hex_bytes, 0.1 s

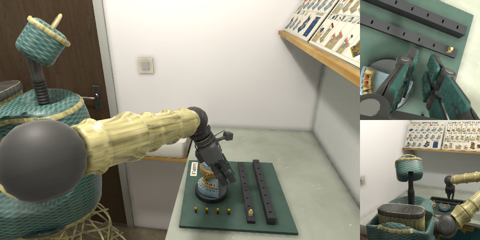R 136 525 715, 46 89 -2, -5 0 -100, 19. Base. Camera 646, -1 40 91, 100 4 0

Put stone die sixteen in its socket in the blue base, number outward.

84F84E8328C87F867ED4D800800800
